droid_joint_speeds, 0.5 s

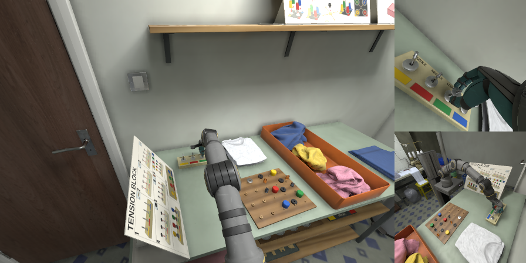R joints 0 56 -17 55 23 33 -13, 698 -80 867, 0 0 -100, 99 -13 0, 21, tips 13 22 104, 20 55 105, 6 57 105. Torso joints 491. Base. Camera 26 135 1483, 80 -22 -56, -27 -96 0

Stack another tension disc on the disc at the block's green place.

[0.01, 0.05, 0.01, 0.00, 0.01, -0.04, -0.01, 0.92, 0.000, 0.000, 0.000, 0.000, 0.000, 0.000, 0.000, 0.000, 0.000, 0.000, 0.000, 0.000, 0.000]
